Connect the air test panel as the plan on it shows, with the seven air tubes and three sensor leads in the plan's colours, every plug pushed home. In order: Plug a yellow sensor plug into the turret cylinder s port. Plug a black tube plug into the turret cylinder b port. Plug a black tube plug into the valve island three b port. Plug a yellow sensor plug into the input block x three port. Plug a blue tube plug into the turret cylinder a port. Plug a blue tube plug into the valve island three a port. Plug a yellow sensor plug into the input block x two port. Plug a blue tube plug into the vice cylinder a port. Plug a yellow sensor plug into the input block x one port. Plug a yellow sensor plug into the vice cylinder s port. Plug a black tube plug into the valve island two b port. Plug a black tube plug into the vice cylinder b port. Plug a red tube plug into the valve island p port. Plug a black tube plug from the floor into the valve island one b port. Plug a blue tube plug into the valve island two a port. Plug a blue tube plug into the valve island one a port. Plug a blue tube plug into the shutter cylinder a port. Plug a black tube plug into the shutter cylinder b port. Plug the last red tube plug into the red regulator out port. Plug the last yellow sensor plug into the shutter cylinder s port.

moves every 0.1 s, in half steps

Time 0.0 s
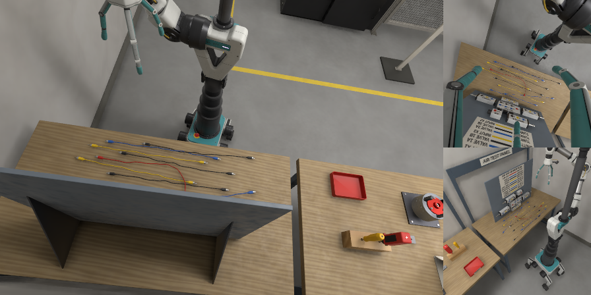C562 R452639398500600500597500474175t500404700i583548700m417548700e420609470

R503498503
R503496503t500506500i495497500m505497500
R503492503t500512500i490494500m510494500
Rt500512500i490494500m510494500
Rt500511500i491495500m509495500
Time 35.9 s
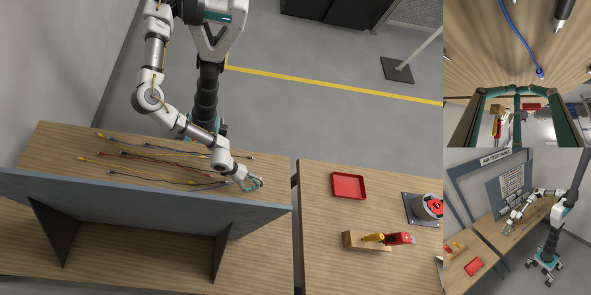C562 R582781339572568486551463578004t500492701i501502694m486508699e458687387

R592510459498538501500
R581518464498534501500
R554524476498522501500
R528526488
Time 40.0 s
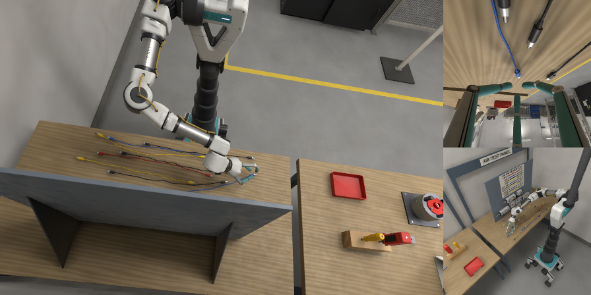C562 R573776355572568513518464591025t500481699i517510699m484510699e449687387

R509528504500494500500
R512546505500492500500
R512552505500492500500
R509546504e531536514
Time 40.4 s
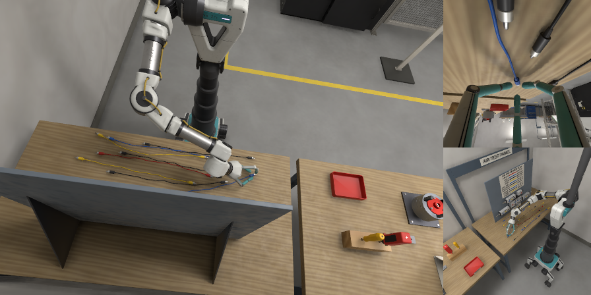C562 R575784356571568516514463592025t500481699i517510699m484510699e453693389

R506534500e523522508
R502518501
hold
R501506504t500499501
hold
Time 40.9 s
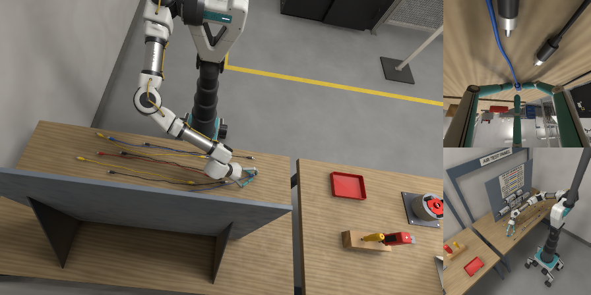C562 R575786355572568516513464592024t500482699i516510699m484510699e456695390

Rt500498501i501499501
hold
Rt500497502
Rt500496502
hold
Rt500495501i502499500
Ri503499500
hold
Rt500513498i483489493m503498500
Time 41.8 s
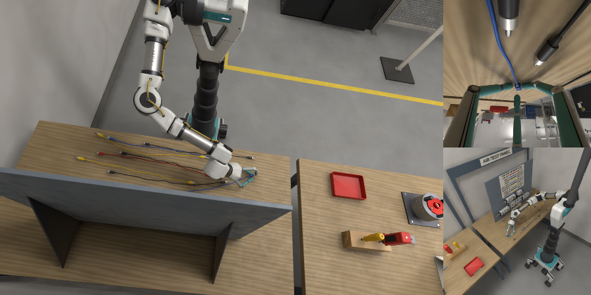C562 R575786355572568516513464592024t500482699i516510699m484510699e456695390

hold
hold
Rt500506499i494489496
R502500506i497489498
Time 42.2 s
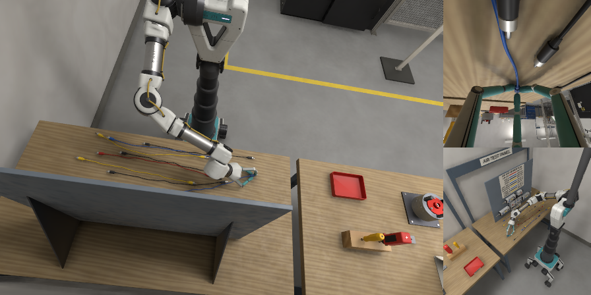C562 R575787355571568516513464592012t500488699i506508696m486508699e456696390

Ri499489498
Rt500508498
hold
hold
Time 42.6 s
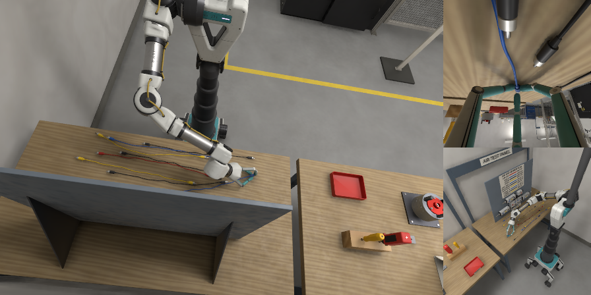C562 R575787355571568516513464592013t500488699i508508697m486508699e456695390

hold
hold
hold
hold
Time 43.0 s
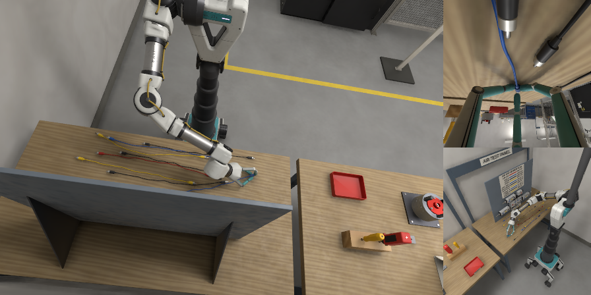C562 R575787355571568516513464592013t500489699i509508697m486508699e456695390

hold
hold
hold
R501498504
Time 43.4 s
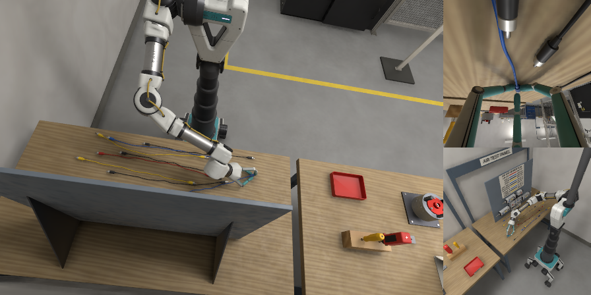C562 R575787355571568516513464592013t500489699i509508697m486508699e456695390

R501494502
R501480496
R500468479500502500500
R499462446500506500500
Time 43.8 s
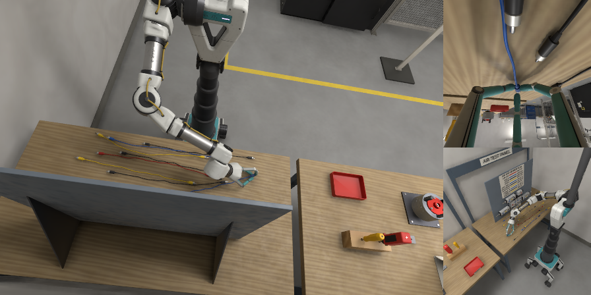C562 R575784353571568516514464592013t500488700i509507697m487508699e456694390

R498466413500510500500e535488492
R504468389500512500500e562492493
R512474380500514500500e586492494
R530482392500516500500
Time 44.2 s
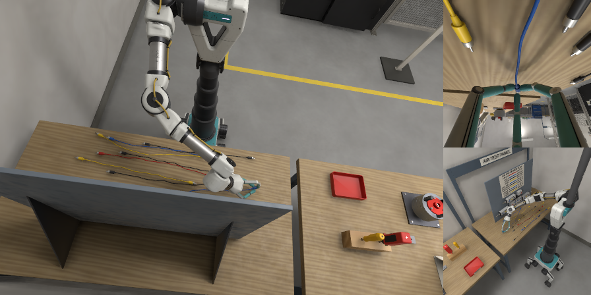C562 R576779334573568511520463591013t500488700i509507697m487508699e464693389

R545490408498516501500
R547496432498514501500
R533500462
hold
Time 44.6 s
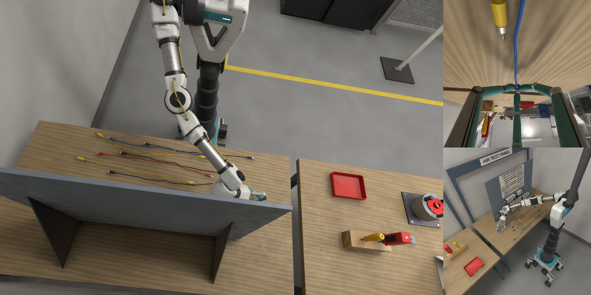C562 R583778322573568506526463589013t500488700i509507697m486508699e485692390

hold
hold
R499496502501502502500
hold
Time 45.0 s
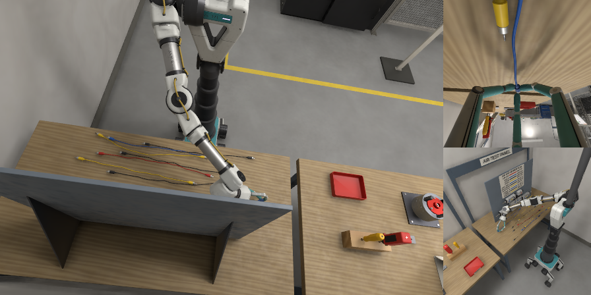C562 R583779322573568506527463589013t500488700i509507697m486508699e486692391

hold
hold
hold
hold
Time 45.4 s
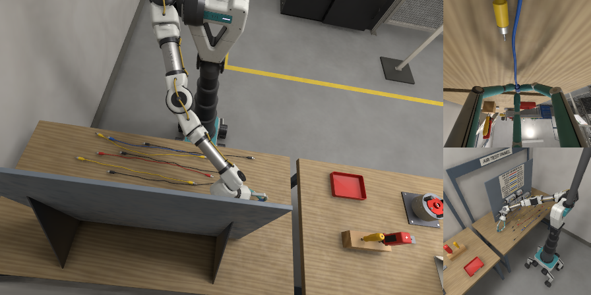C562 R582779322573568506527463589013t500488700i509507697m486508699e486691390

hold
R500496506e495510504
Re495510504
hold
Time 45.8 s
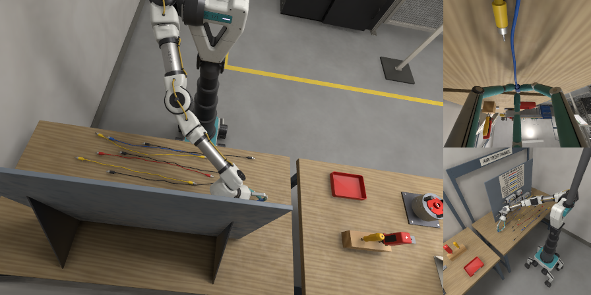C562 R582778322573568506528463589013t500488700i509507697m486508699e485693391

hold
hold
hold
R499496504
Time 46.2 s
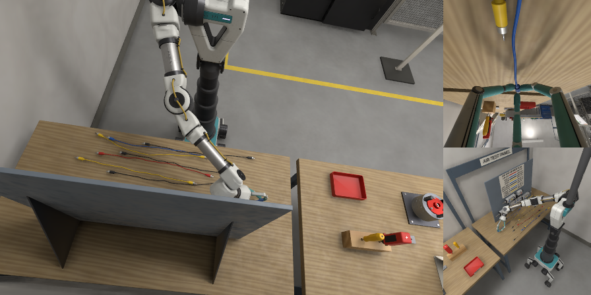C562 R582778322573568506527463589013t500488700i509507697m486508699e485693391

Re493504496
Re483510492
R501496502e478516490
Re474518489
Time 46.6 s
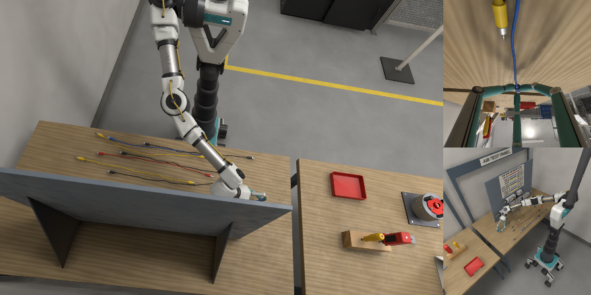C562 R582778322573568505528463589013t500488700i509507697m486508699e481694390

Re471520487
R501494504e469522486
R501494504e471524485
R501496502499500498500e471526485
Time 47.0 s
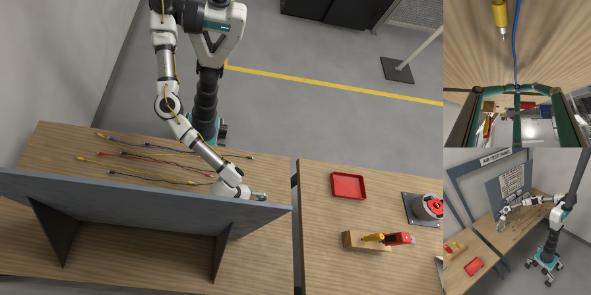C562 R582778322573568505528464589013t500488700i509507697m486508699e475698387

Re473526485
R501498504e473526485
Re477524484
Re477526486
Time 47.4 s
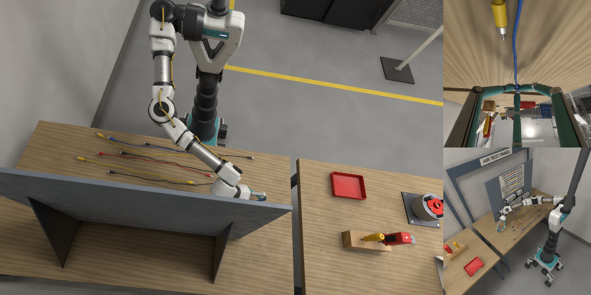C562 R582778322573568505528463589013t500488700i509507697m486508699e470702384

Re481526485
Re481526485
Re481524485
Re483526484
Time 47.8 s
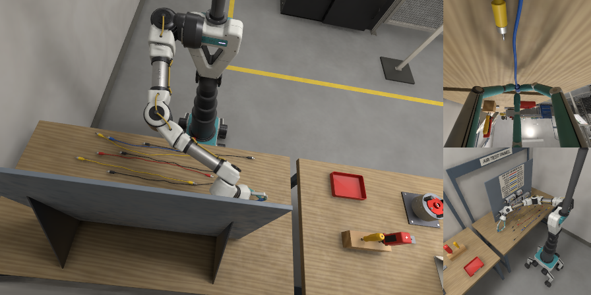C562 R582778322573568505528464589013t500488700i509507697m486508699e465706382

Re483524484
Re483524484
Re485522485
R503500503e490520488
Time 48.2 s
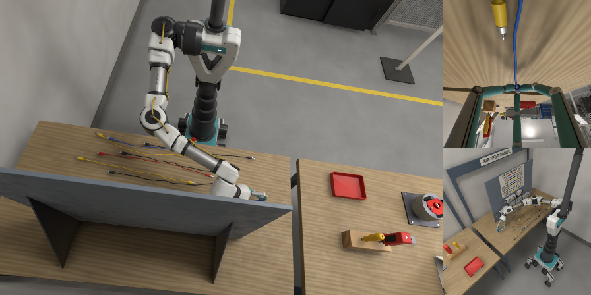C562 R582778322573568505528464589013t500488700i509507697m486508699e462709379

Re495516491
R501500502
hold
hold
hold
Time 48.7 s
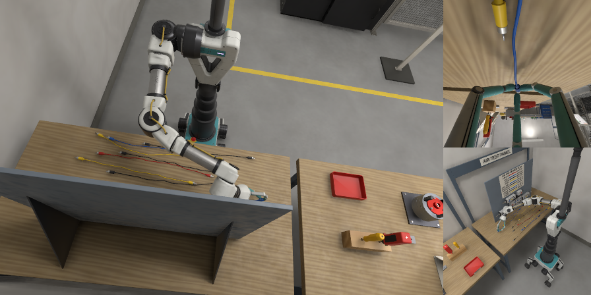C562 R582778322573568505527464589013t500488700i509507697m486508699e460711378

hold
R542508486500508500500
R576514476500516500500
R595526490501522502500
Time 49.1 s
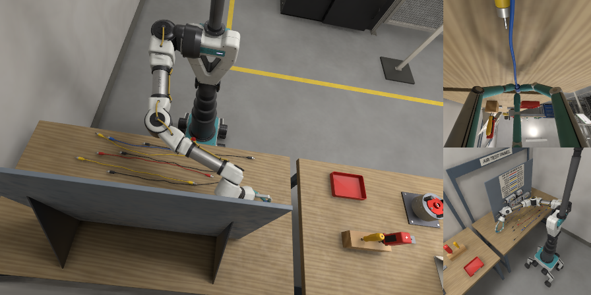C562 R589780319574568502532463587013t500488700i509507697m486508699e466712378

R582532512501520502500e555504503
R552534521498514501500e527506501
R525530516498508499500e515510500
R508520506
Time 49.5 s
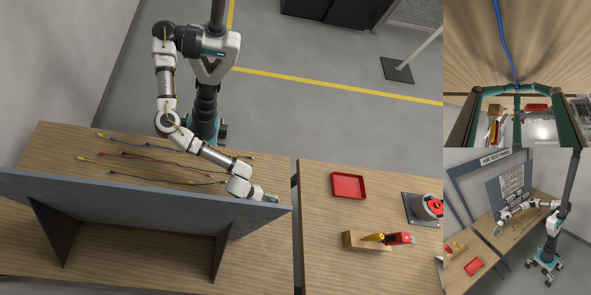C562 R598785321573568496539464585013t500488700i509507697m486508699e473713378

hold
hold
hold
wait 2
R501500502
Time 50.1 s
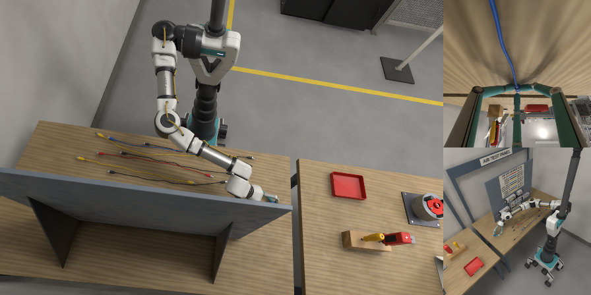C562 R598786321573568495539464585013t500488700i509507697m486508699e474713378

hold
hold
hold
R501496502
R501492504
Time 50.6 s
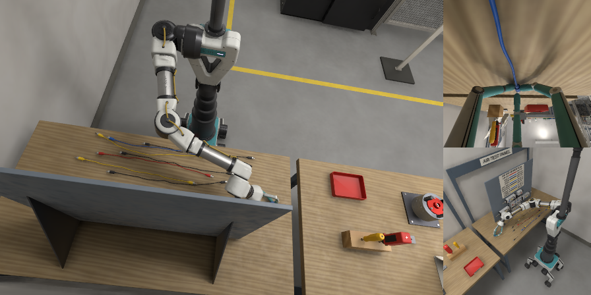C562 R598786321573568495539464585013t500488700i509507697m486508699e474713378

R503480512
R509472524500496500500
R518474557500490500500
R530484589501486502500e491486496
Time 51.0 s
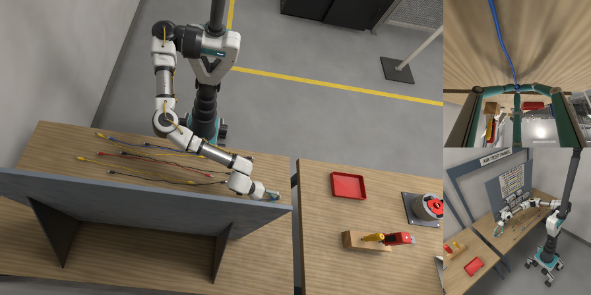C562 R600783327573568498536464586013t500488700i509507697m486508699e472711378

R537492614501482502500e493486496
R538496620500480500500e497488497
R536506610500482500500
R528512590500484500500
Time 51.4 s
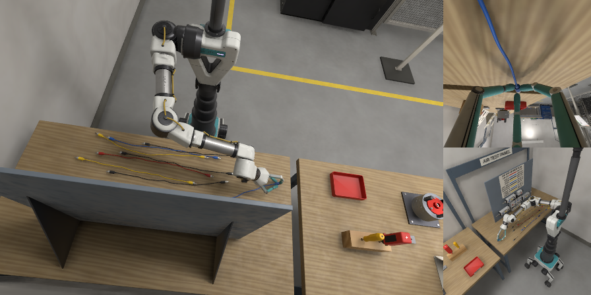C562 R606783346573568505527464589013t500488700i509507697m486508699e471709377

R519520561
R512524534
R506520515502498499500
hold
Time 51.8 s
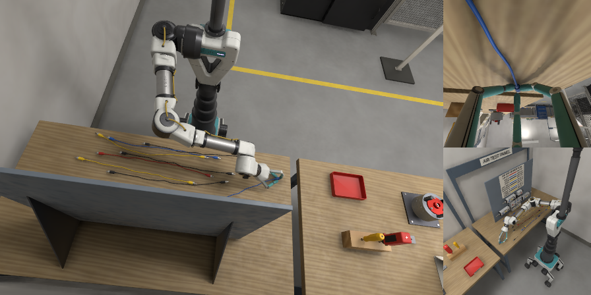C562 R608786352573568508524463590013t500488700i509507697m486508699e472711378

R501502502
hold
R501498502
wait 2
R501498502498500501500t500504499i498495499
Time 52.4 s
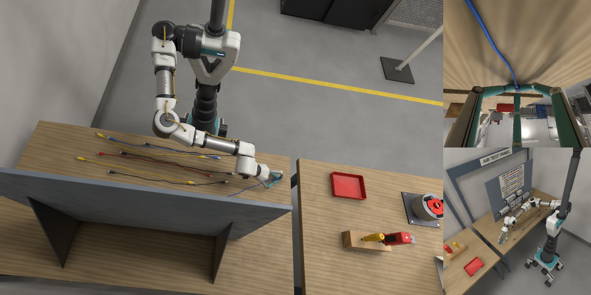C562 R608787352573568508524463590013t500488700i509507697m486508699e472712378

Rt500501500i500500501
Rt500499500i501500500m499501500
R501496502t500498500i501500499m498501500
R502484501t500498500i502500499m497502500
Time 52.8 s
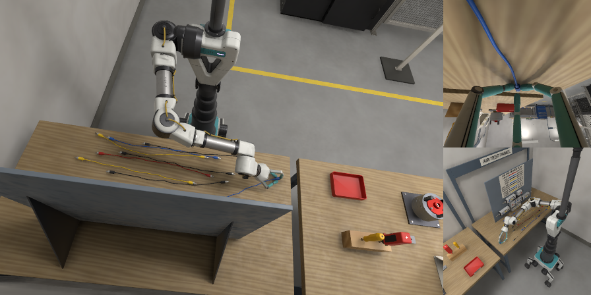C562 R608787352573568508524464590016t500486700i511508698m486508699e472711378

R502472501t500497500i502501500m497502500
R501466502i502501500m499501500
R501470504t500496499i503501501e497480497
R501478502m501499500
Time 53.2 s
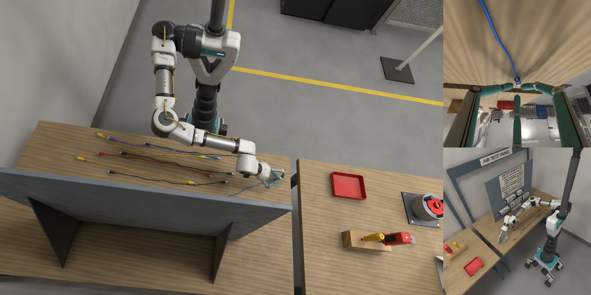C562 R608782352573568508524464590022t500483700i513509697m483510699e471709377

Ri502500502
Ri502500501
Ri501500501
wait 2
R503496503e499512504
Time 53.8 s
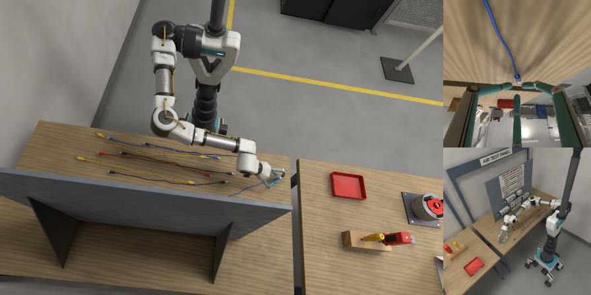C562 R608781352573568508524464590025t500481699i516509699m484509699e471707377

R503486503e495528512
R501470504e495534518
R501454502e494526524
R500440500e499514525
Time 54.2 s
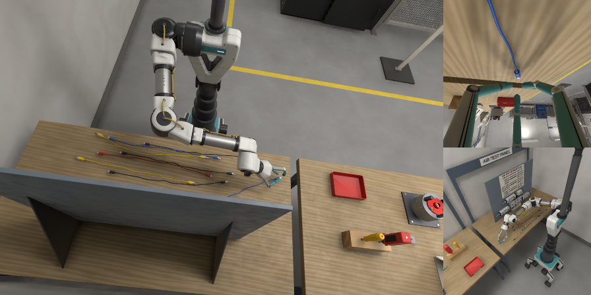C562 R608776352573568508524464590025t500481699i516509699m484509699e470711379

R501438502e503502524
R501444502e504490522
R501450502e506482521
R502448501e508476521
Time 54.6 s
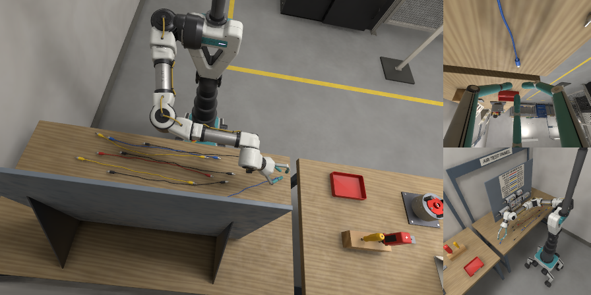C562 R607766352573568508524464590025t500481699i516509699m484509699e470710383

R502446501e509474518
R503448503e509472516
R502448501e509472516
R502448501e509472516
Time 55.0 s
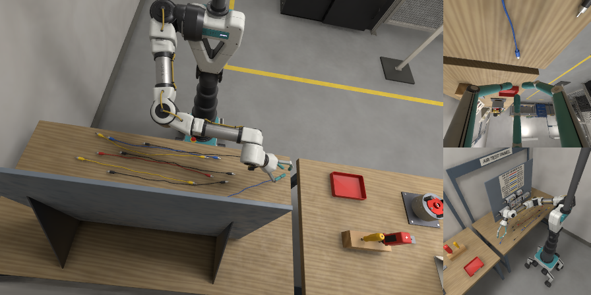C562 R608757352573568508524464590025t500481699i516509699m484509699e472705386

R501448502e509472516
R501448502e509472516
R501450502e511472516
R503454503e511476518
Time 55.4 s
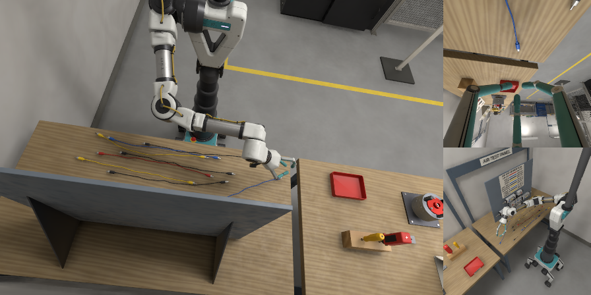C562 R607748352573568508524464590025t500481699i516509699m484509699e473700389

R503468503e513486517
Re511500516
hold
hold
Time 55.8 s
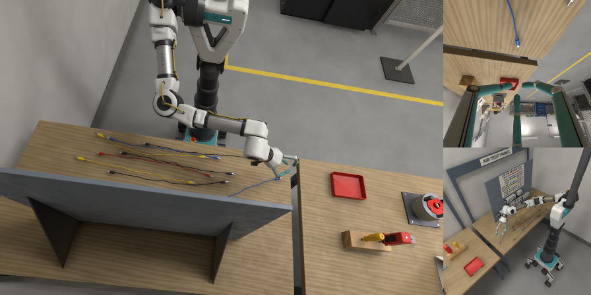C562 R608745352573568508524464590025t500481699i516509699m484509699e474699392

hold
hold
R490498501500506500500
R476500503500516500500
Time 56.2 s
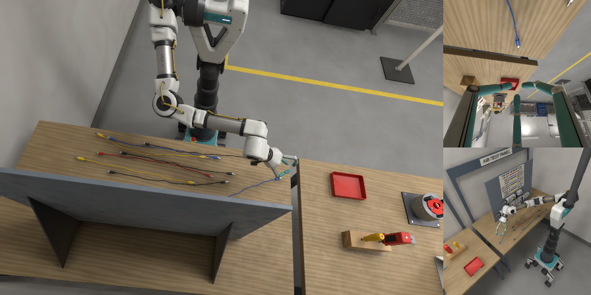C562 R607745352573568507526464589025t500481699i516509699m484509699e474699392

R455502504500528500500
R441502504500536500500
R433502505500542500500
R429504506500544500500
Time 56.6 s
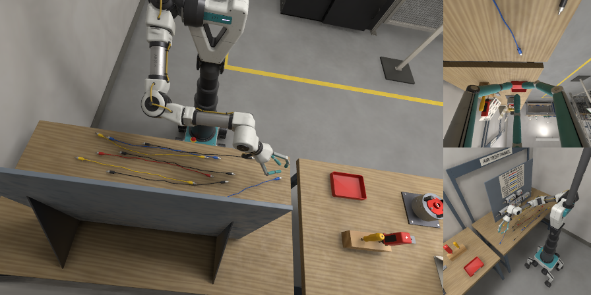C562 R597745351572568491545464582025t500481699i516509699m484509699e462705395

R429504506500546500500
R428504504500546500500
R428504504500548500500
R430504503500548500500
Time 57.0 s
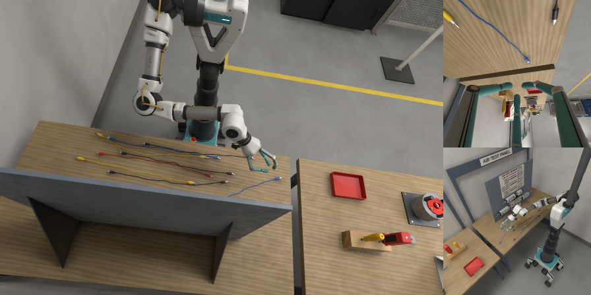C562 R583746350567568471565464566025t500481699i516509699m484509699e452715402

R430504503500548500500
R430504503500548500500
R432504503500548500500
R432504503498546501500
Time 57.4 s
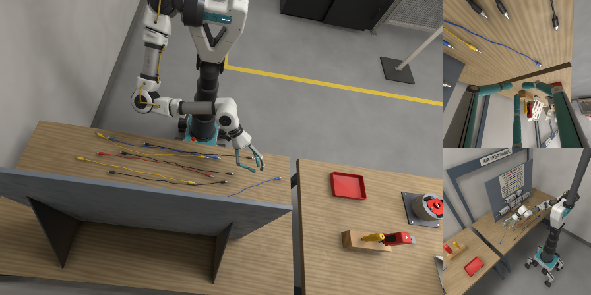C562 R570747349557568454581463545025t500481699i516509699m484509699e448723412

R432504501498546501500
R432506501498548501500
R432506501500548500500
R434506500500548500500
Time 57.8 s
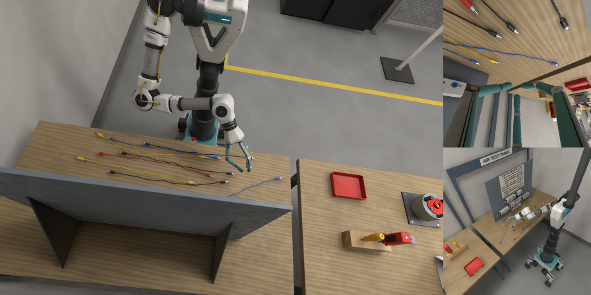C562 R557748348542568440590463521025t500481699i516509699m484509699e447730420

R434504500501548502500
R434504500501548502500
R434504500499548502500
R433504498499548502500
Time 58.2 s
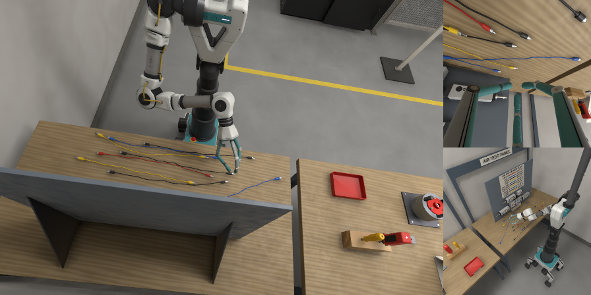C562 R543749347523568431593463495025t500481699i516509699m484509699e448735426

R433506498499548502500
R435504498500548500500
R435504498500548500500
R434504496500548500500
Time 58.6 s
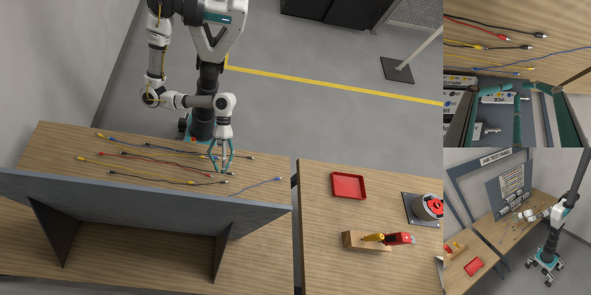C562 R530750346503568427588463469025t500481699i516509699m484509699e452738430

R432506496499548502500
R434504496499546502500
R434504496501546502500
R434504494501548502500
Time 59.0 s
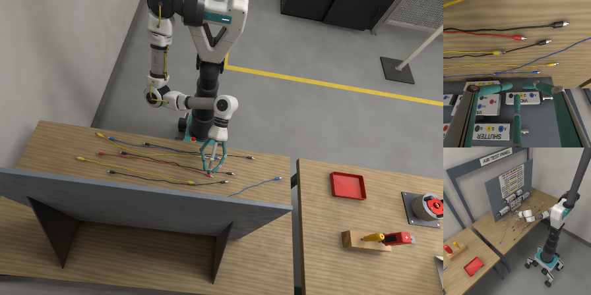C562 R517751346483568429576463446025t500481699i516509699m484509699e456740433

R432504494501548502500
R434504494500548500500
R431504493498548501500e532508512
R433504492498548501500e550512523
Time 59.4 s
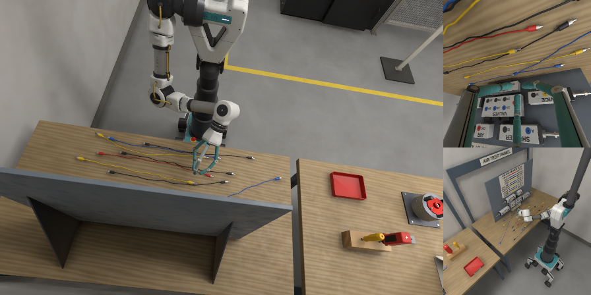C562 R503753344464568437558463427025t500481699i516509699m484509699e460741434

R431504493501548502500e565516531
R434504494501546502500e571512532
R431504493501546502500e574508527
R431504493499548502500e574502520
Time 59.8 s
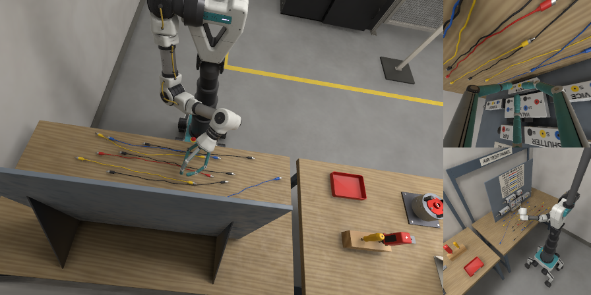C562 R490753344448569450535464414025t500481699i516509699m484509699e472743439

R431504491499548502500e575496514
R431504491499548502500e570490503
R429506491501546502500e551484488
R429506491500546500500e529482471
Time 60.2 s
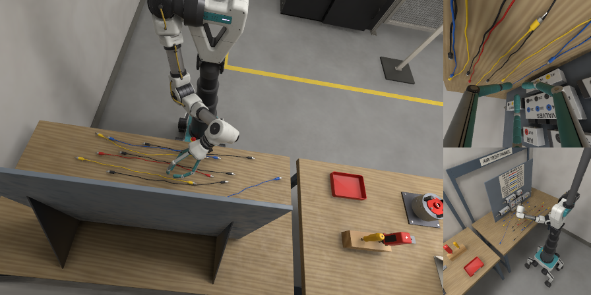C562 R479755343437569464513464408025t500481699i516509699m484509699e484742440

R429504491498546501500e511478459
R429504491498546501500
R428502489499546502500
R426504488501548502500
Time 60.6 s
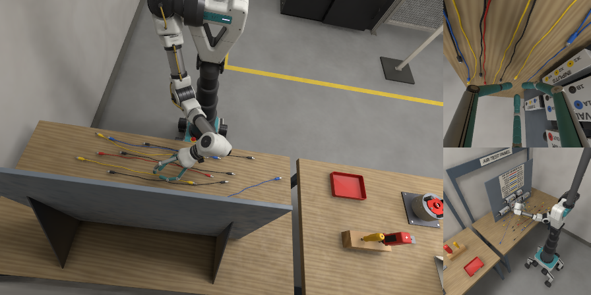C562 R463756342428568485484464408025t500481699i516509699m484509699e485738433

R419510486500548500500
R417514486500544500500
R439510490500530500500
R470504496
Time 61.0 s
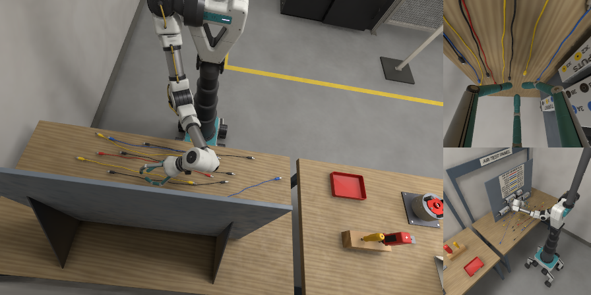C562 R451758341427568503463464414025t500481699i516509699m484509699e484733424

hold
hold
hold
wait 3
R502496501
